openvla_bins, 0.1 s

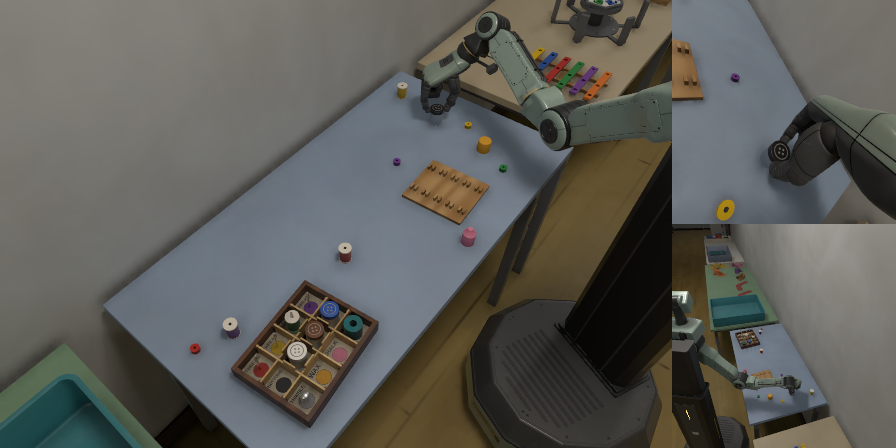R 291 -339 1527, 4 64 77, -100 4 1, 20, tips 19 27 149, 21 80 151, 8 53 84, -13 48 75. Base. Camera 1025, -4 -64 -77

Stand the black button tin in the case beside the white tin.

121 138 117 128 128 128 12 128 128 128 128 128 127 128 128 127 128 128 127 128 128 128
